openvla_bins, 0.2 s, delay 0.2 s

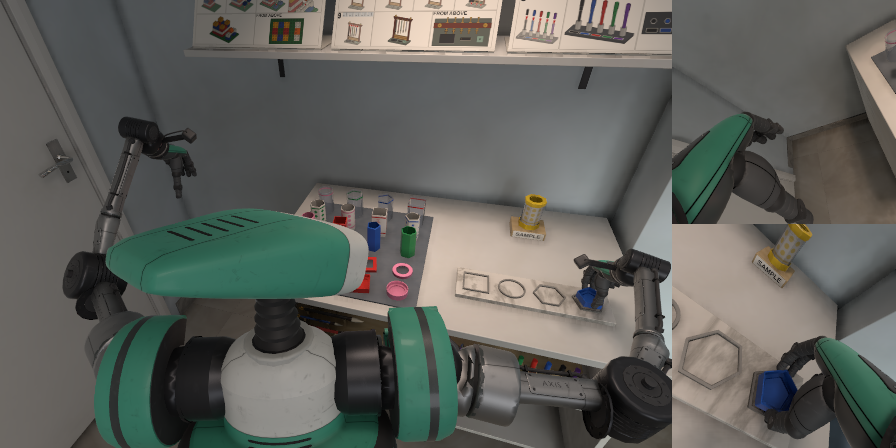R 652 180 954, 6 81 59, 30 -57 76, 49, tips 15 14 124, 25 78 125, 6 79 125, -10 43 56, -22 42 51. L -415 -114 1034, 5 81 59, 1 59 -81, 96, tips 15 12 123, 21 -106 124, 4 -106 125, -13 -107 122, -28 -104 102. Base. Camera 784, -5 -81 -59

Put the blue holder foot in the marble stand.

128 130 130 128 128 128 91 128 128 128 128 128 128 128 128 128 128 128 128 128 128 128 128 128 128 128 128 128 255 128 128 128 128 128 128 128 128 128 128 128 128 128 128 128 128 128 128
